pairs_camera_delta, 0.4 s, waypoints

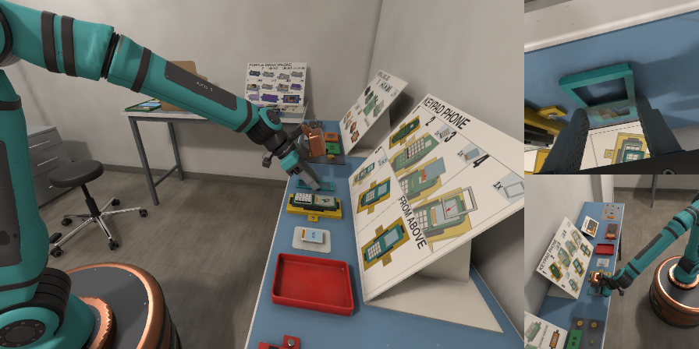R 157 19 708, 69 69 20, 22 -47 85, 47. Camera 380, -2 -88 -48

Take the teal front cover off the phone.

position x=+0 y=+1 z=+1 rotation rx=+0.2 ry=+0.2 rz=-0.2 grip=+13
